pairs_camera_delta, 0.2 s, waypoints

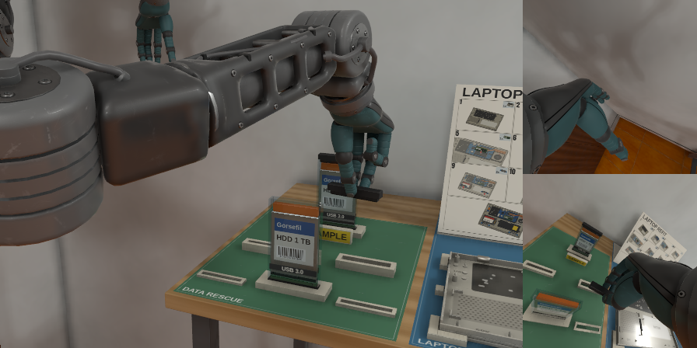R 130 15 713, 3 96 28, 58 -25 77, 8, tips 15 35 124, 24 57 126, 7 58 125, -10 43 55. L -223 -261 1167, 11 96 25, 50 16 -85, 96, tips 15 12 123, 21 -106 124, 4 -106 125, -13 -107 122. Camera 373, 1 -96 -28

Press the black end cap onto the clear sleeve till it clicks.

R: position x=-48 y=-11 z=+0 rotation rx=+1.1 ry=-7.5 rz=-2.7 grip=-8 thumb thumb_x=+3 thumb_y=+24 thumb_z=-10 index index_x=-3 index_y=-14 index_z=-5 middle middle_x=-2 middle_y=-12 middle_z=-6 ring ring_x=+0 ring_y=+0 ring_z=+0 | L: position x=+0 y=+0 z=+0 rotation rx=+0.1 ry=-0.1 rz=+0.0
